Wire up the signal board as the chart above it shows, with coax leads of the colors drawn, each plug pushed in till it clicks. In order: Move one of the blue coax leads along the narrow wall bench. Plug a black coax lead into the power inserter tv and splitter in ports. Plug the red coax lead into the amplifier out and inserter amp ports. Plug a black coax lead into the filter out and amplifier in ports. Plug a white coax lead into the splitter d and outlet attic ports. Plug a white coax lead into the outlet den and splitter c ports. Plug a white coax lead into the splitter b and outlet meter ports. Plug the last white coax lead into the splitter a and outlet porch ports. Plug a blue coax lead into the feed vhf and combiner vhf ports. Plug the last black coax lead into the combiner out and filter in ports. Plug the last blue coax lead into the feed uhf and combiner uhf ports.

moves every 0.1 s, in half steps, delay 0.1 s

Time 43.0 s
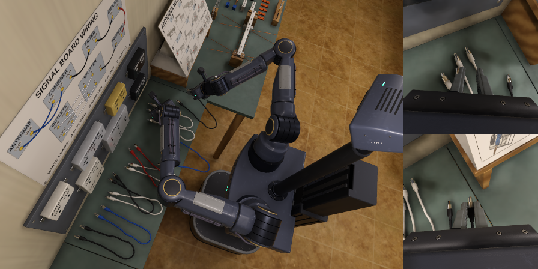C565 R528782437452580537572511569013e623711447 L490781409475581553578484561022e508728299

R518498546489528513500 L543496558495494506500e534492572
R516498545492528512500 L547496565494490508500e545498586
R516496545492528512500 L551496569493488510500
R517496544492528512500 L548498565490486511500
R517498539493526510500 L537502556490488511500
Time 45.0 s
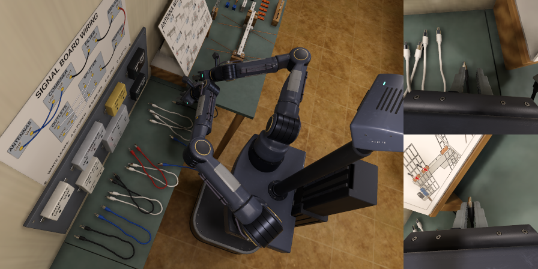C565 R533782455439573531577545545013e645720444 L515782424449582527546500589022e531722332

R502498496496490509500 L509502486500470500500
R501498498497492505500 L506504487500476500500
R501498498498496504500 L503506490500484500500
L501508494500490500500
hold
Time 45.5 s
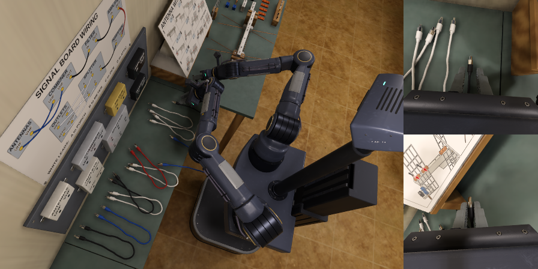C565 R534782455434571525572550548013e648721443 L516784422445582516528500596022e535723335

hold
L501498498
hold
hold
hold
L494510499
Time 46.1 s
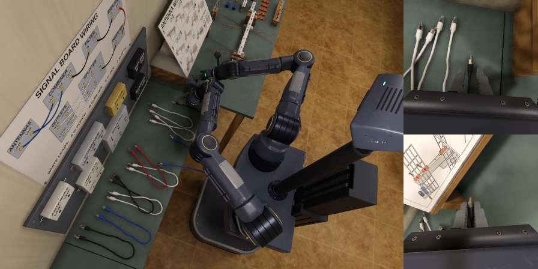C565 R533782455434571525572550548013e648721443 L516784422445582516527500596022e536723336

L487522500
L483534503500502500500
L482538505
L486530502e503530504
L494518499
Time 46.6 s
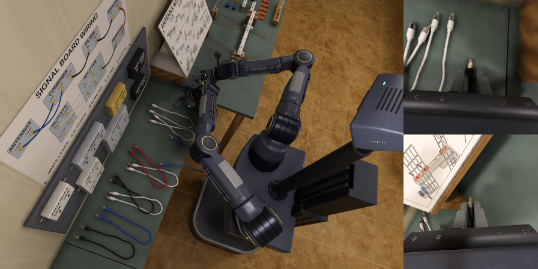C565 R533782455434571525572550548013e648721443 L512792423445582516528500596022e536729337

L496508498
hold
L501498498
hold
L502498496500500500479
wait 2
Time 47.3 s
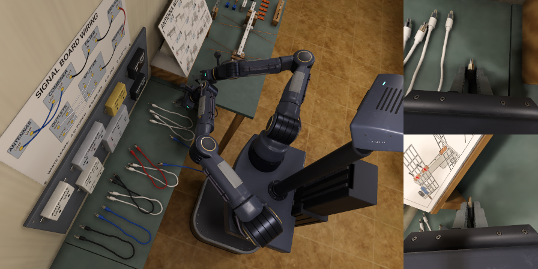C565 R533782455434571525572550548013e648721443 L512794423445582516528500596022e536730337

hold
hold
hold
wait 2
R501492498 L501484498
R501484498 L501468498
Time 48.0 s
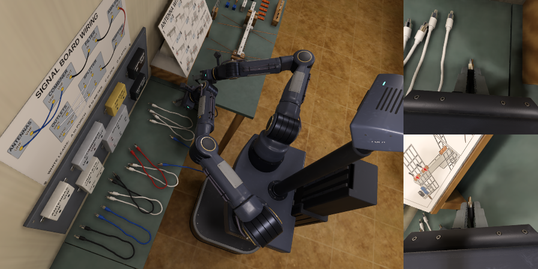C565 R533781455434571525572550548013e648720443 L512793423445582516528500596013e536729336

R500472496501500498500 L501456498
R498460495502498496500 L500450496
R490442489504492495500 L494434490502502501500
R479428483505488494500e478444494 L485422481503502499500
R464428469510482489500 L472424466504500500500
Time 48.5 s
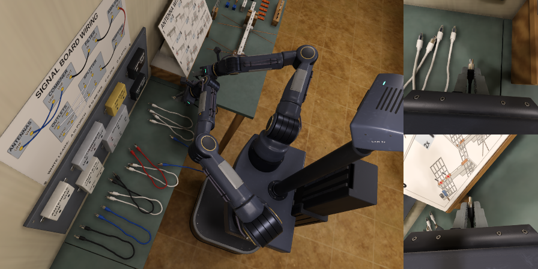C565 R532771454435572524572547551013e647712442 L511780422445582517529499596013e535723335

R449436453513476486500 L463430453507500499500e450464447
R439456442516474485500 L457448442507500499500e444472436
R436472434518472486500 L452462433507502499500e443476426
R435484427518470486500 L452474428507502499500e445482420
R434490421519470487500 L449478422507500499500e447486412
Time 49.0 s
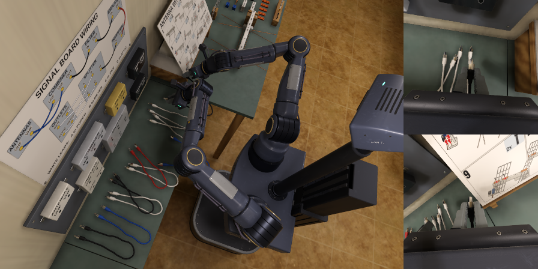C565 R515759438440577519561529574013e626700443 L498765406446581524530492595013e519712315

R430492420519472489500 L447482421507500499500e454486411
R427494421518476491500 L443484419507500499500e459490409
R427492421517478493500 L441484420506502501500e466494410
R425490421516478494500 L438484421504502500500e472496411
R425488426513480495500 L437484428504500500500e480496422
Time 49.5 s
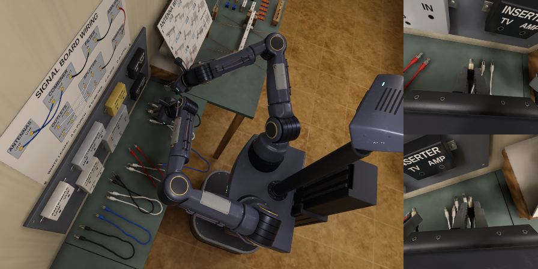C565 R495758418442579519544511589013e599699440 L483761385446579529531486594013e508709290

R427490431513482495500 L435482433504500500500e485498426
R436490445511486496500 L443484444504500500500
R444490455510490498500 L451488454
R461494470507492499500 L465492472503500499500
R475496483504494500500 L477494484
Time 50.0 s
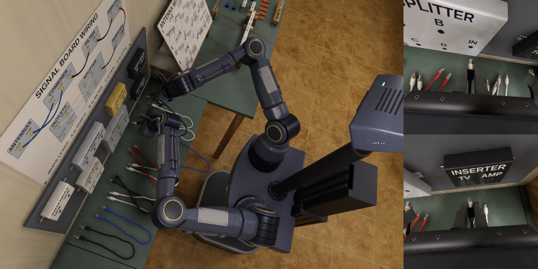C565 R480756405443580519533501594013e582700434 L469758373446578531531483594013e506709277

hold
L499498497
R503498499
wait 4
L502498501
hold
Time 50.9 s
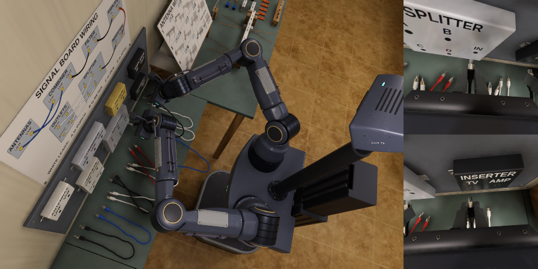C565 R477756404442579519532500595013e578701432 L467758371447578532531483594013e506709275

hold
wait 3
R500498500
R498498504e497508501 L499498502500502500500
R497498507e495512502 L498498504
R496496509500502500500 L497498505502502501500
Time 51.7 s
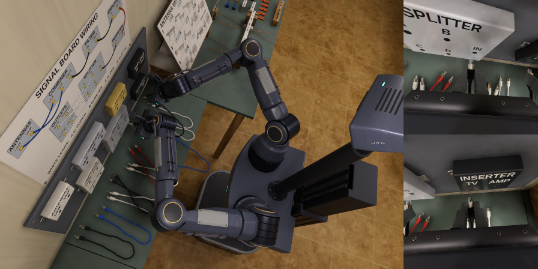C565 R477756404442579519531500595013e578702433 L467758372447578532531483593013e506709275

R494496508 L497498505501502503500
R493498505 L496498505
R492498503 L494498504500502500500
R490498502 L492498503
R490498502 L490498502
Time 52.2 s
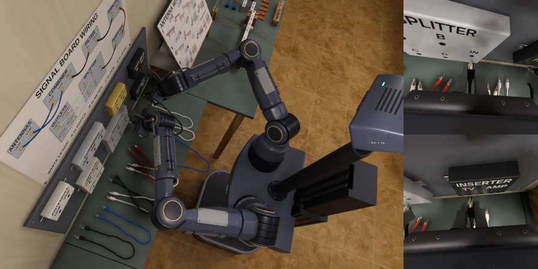C565 R475756406442579520532500595013e577702432 L465758374447578533533483593013e506709276

R492498503 L490498502
R492498503 L490498502
R490498502 L490498502
R489498504 L488498503
R488498503 L485498504
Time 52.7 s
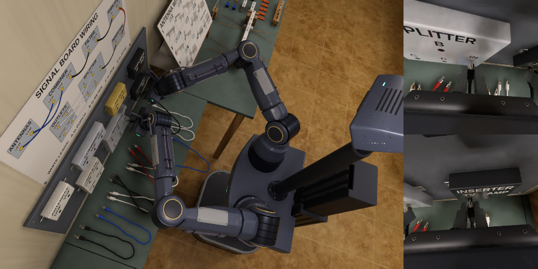C565 R472756407443580519532500595013e575703431 L463758375448578533533483593013e506710278

R485498504 L485498504e498512508
R484498506 L482498505
R484498506 L480498506
R484498506 L482498505
hold
